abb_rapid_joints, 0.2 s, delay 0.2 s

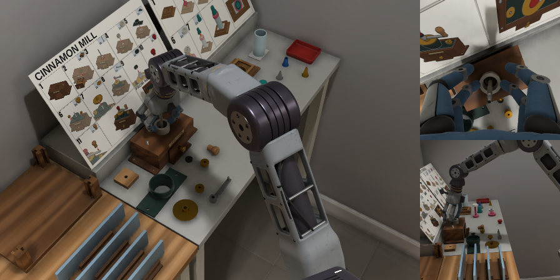R joints 22 31 86 1 46 89, 939 -253 101, 27 -10 -96, -37 -93 -1, 55, tips 18 -36 147, 18 35 147, -18 27 147, -18 -27 147. Torso joints 314. Camera 252 534 1194, 36 -55 -75, -83 -55 1
MoveAbsJ [22.1,31.0,86.2,0.8,46.1,89.5], vmax, fine, tool0;
g_MoveTo 55.2;
Set_thumb [18.0,-36.0,146.5];
Set_index [18.4,35.2,146.7];
Set_middle [-18.4,26.7,146.7];
Set_ring [-18.4,-26.6,147.0];
Set_torso [314.4];

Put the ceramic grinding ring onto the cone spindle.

MoveAbsJ [22.1,31.3,86.6,0.8,45.5,89.5], vmax, fine, tool0;
g_MoveTo 55.6;
Set_thumb [18.0,-36.7,146.6];
Set_index [18.4,35.5,146.7];
Set_middle [-18.4,8.9,141.6];
Set_ring [-18.4,-8.7,141.9];
